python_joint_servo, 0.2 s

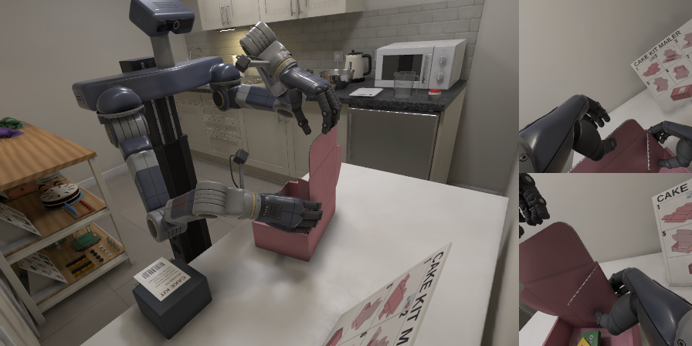R joints 14 39 -10 81 59 -73 24, 610 -74 151, -2 88 -47, 100 3 1, 33, tips 14 25 123, 21 73 125, 4 73 125, -12 72 122, -27 72 109. L joints -5 93 -48 64 28 -99 47, 619 -35 332, 21 -1 -98, -98 -3 -21, 30, tips 15 -24 124, 21 -69 126, 3 -67 125, -14 -68 122, -29 -68 109. Torso joints 555. Base. Camera 943 -572 546, -62 65 -45, 76 65 -11
right.servo_j([0.243, 0.681, -0.170, 1.417, 1.027, -1.271, 0.422])
right.gripper.move(0.033)
right.move_thumb(0.014, 0.025, 0.123)
right.move_index(0.021, 0.073, 0.125)
right.move_middle(0.004, 0.073, 0.125)
right.move_ring(-0.012, 0.072, 0.122)
right.move_little(-0.027, 0.072, 0.109)
left.servo_j([-0.090, 1.630, -0.842, 1.126, 0.496, -1.734, 0.825])
left.gripper.move(0.030)
left.move_thumb(0.015, -0.024, 0.124)
left.move_index(0.021, -0.069, 0.126)
left.move_middle(0.003, -0.067, 0.125)
left.move_ring(-0.014, -0.068, 0.122)
left.move_little(-0.029, -0.068, 0.109)
torso.move(0.555)
base.move(0.000, 0.000, 0.000)

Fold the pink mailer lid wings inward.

right.servo_j([0.253, 0.676, -0.166, 1.425, 1.032, -1.283, 0.418])
right.gripper.move(0.052)
right.move_thumb(0.016, 0.008, 0.124)
right.move_index(0.021, 0.077, 0.126)
right.move_middle(0.004, 0.077, 0.126)
right.move_ring(-0.012, 0.079, 0.122)
right.move_little(-0.027, 0.079, 0.109)
left.servo_j([0.048, 1.575, -0.739, 1.224, 0.550, -1.694, 0.782])
left.gripper.move(0.048)
left.move_thumb(0.015, -0.012, 0.124)
left.move_index(0.021, -0.081, 0.126)
left.move_middle(0.003, -0.081, 0.126)
left.move_ring(-0.013, -0.080, 0.122)
left.move_little(-0.029, -0.083, 0.109)
